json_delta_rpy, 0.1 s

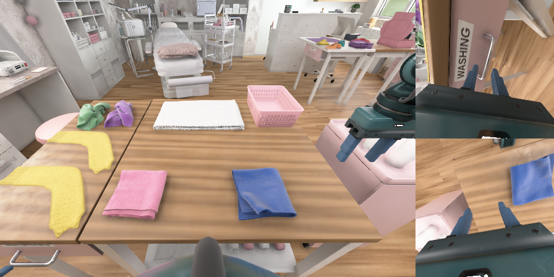R 392 -359 990, 0 0 -100, 1 100 0, 60. L 209 532 718, 79 -4 -61, -61 -1 -79, 30. Base. Head 0 40. Camera 114 0 1278, 77 0 -64, 0 -100 0

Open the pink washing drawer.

{"left": {"position": {"x": 0.3, "y": 0.9, "z": -0.9}, "rotation": {"roll": -2.0, "pitch": 0.0, "yaw": -2.3}}}
